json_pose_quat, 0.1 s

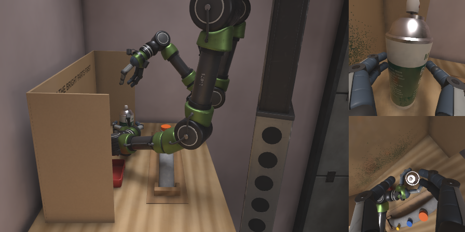R 508 -78 294, 47 15 -87, -18 -95 -26, 49, tips 0 -34 145, 12 33 146, -12 33 147. L 507 -65 96, 56 -83 -6, -83 -56 0, 80, tips 0 49 145, 12 -48 147, -12 -48 147. Base. Camera -62 1057 609, 27 -90 -35, -95 -30 4
{"right": {"position": [0.508, -0.078, 0.294], "rotation": [0.109, -0.960, 0.120, -0.230], "gripper": 0.049, "thumb": [0.000, -0.034, 0.145], "index": [0.012, 0.033, 0.146], "middle": [-0.012, 0.033, 0.147]}, "left": {"position": [0.507, -0.065, 0.096], "rotation": [0.322, 0.643, -0.342, 0.605], "gripper": 0.080, "thumb": [0.000, 0.049, 0.145], "index": [0.012, -0.048, 0.147], "middle": [-0.012, -0.048, 0.147]}, "base": [0.000, 0.000, 0.000]}

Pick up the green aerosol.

{"right": {"position": [0.507, -0.078, 0.294], "gripper": 0.050}, "left": {"position": [0.523, -0.088, 0.093], "rotation": [0.322, 0.644, -0.341, 0.604], "gripper": 0.071, "thumb": [0.000, 0.044, 0.145], "index": [0.012, -0.043, 0.147], "middle": [-0.012, -0.043, 0.147]}}
